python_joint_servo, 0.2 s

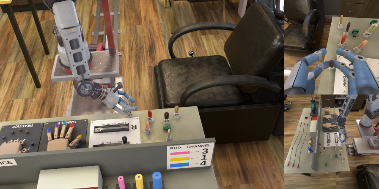R joints -14 33 134 -98 -46 109, 635 274 60, -11 71 -69, 99 14 -1, 24, tips 18 -20 147, 18 20 147, -18 9 144, -18 -10 144. Torso joints 405. Camera 1620 322 1077, -72 1 -69, 6 100 -5
arm.servo_j([-0.248, 0.572, 2.333, -1.703, -0.808, 1.911])
arm.gripper.move(0.024)
arm.move_thumb(0.018, -0.020, 0.147)
arm.move_index(0.018, 0.020, 0.147)
arm.move_middle(-0.018, 0.009, 0.144)
arm.move_ring(-0.018, -0.010, 0.144)
torso.move(0.405)

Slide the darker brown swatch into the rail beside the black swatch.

arm.servo_j([-0.241, 0.528, 2.329, -1.755, -0.817, 1.976])
arm.move_middle(-0.018, -0.001, 0.139)
arm.move_ring(-0.018, 0.001, 0.139)
